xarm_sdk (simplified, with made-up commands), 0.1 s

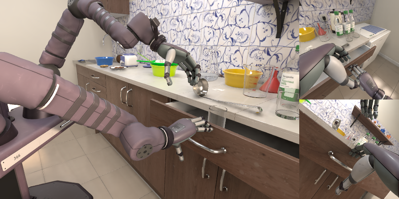R 755 -3 806, 48 48 -73, 52 52 68, 114, tips 15 -24 137, 21 109 141, 4 110 141, -13 110 136, -28 111 118. L 710 16 1022, 24 -51 -83, -91 -42 0, 76, tips 15 4 140, 21 -88 141, 4 -88 141, -12 -88 136, -27 -90 121. Camera 699 -574 1140, -16 94 -30, 99 17 1
right.set_servo_cartesian([754.9, -3.4, 806.5, 137.1, 0.0, 134.8])
right.set_gripper_position(850)
right.move_thumb(15.1, -24.5, 137.4)
right.move_index(20.7, 108.8, 140.9)
right.move_middle(4.1, 109.7, 140.5)
right.move_ring(-12.5, 110.0, 135.9)
right.move_little(-28.1, 111.1, 118.1)
left.set_servo_cartesian([709.9, 16.5, 1021.8, -180.0, -34.3, -65.2])
left.set_gripper_position(569)
left.move_thumb(15.2, 3.7, 139.8)
left.move_index(20.6, -87.9, 141.0)
left.move_middle(3.7, -87.5, 140.6)
left.move_ring(-12.4, -88.0, 136.1)
left.move_little(-27.2, -90.1, 121.2)

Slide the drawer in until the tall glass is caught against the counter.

right.set_servo_cartesian([753.0, -5.1, 807.2, 137.2, 0.0, 134.7])
right.move_thumb(15.1, -24.4, 137.4)
right.move_index(20.8, 113.3, 139.7)
right.move_middle(4.1, 109.4, 140.6)
right.move_ring(-12.6, 110.0, 135.9)
left.set_servo_cartesian([710.3, 16.5, 1021.6, -180.0, -34.3, -65.3])
left.set_gripper_position(608)
left.move_thumb(15.2, 9.2, 139.8)
left.move_index(20.6, -93.3, 141.0)
left.move_middle(3.7, -93.0, 140.6)
left.move_ring(-12.4, -93.6, 136.1)
left.move_little(-27.2, -96.1, 121.2)
